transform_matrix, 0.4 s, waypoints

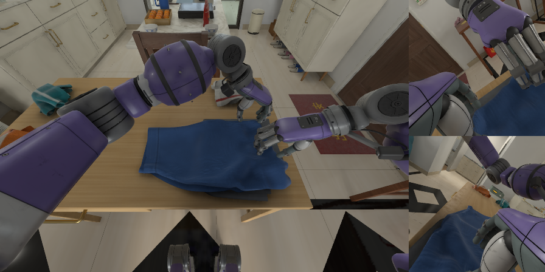R 372 -181 874, 0 25 -97, 9 97 25, 47, tips 15 16 124, 21 78 125, 4 78 125, -12 78 121. L 496 -150 873, 0 0 -100, 0 100 0, 47, tips 15 -16 124, 21 -78 126, 4 -78 126, -12 -78 122. Base. Head 0 54. Camera 182 0 1215, 58 0 -81, 0 -100 0
right matrix: -0.996 0.089 0.000 0.372 0.086 0.965 0.247 -0.181 0.022 0.246 -0.969 0.874; gripper: 0.047; thumb: 0.015 0.016 0.124; index: 0.021 0.078 0.125; middle: 0.004 0.078 0.125; ring: -0.012 0.078 0.121
left matrix: -1.000 -0.003 0.004 0.496 -0.003 1.000 -0.002 -0.150 -0.004 -0.002 -1.000 0.873; gripper: 0.047; thumb: 0.015 -0.016 0.124; index: 0.021 -0.078 0.126; middle: 0.004 -0.078 0.126; ring: -0.012 -0.078 0.122
base: 0.000 0.000 0.000
head: 0.000 0.951

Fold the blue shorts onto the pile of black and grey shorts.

right matrix: -1.000 0.029 0.004 0.382 0.029 0.996 0.090 -0.034 -0.001 0.090 -0.996 0.874; gripper: 0.048; thumb: 0.015 0.014 0.124; index: 0.021 0.079 0.125; middle: 0.004 0.080 0.125; ring: -0.012 0.080 0.121
left matrix: -1.000 -0.003 0.001 0.505 -0.003 1.000 0.000 -0.013 -0.001 0.000 -1.000 0.873; gripper: 0.049; thumb: 0.015 -0.014 0.124; index: 0.021 -0.079 0.126; middle: 0.004 -0.079 0.126; ring: -0.012 -0.079 0.122
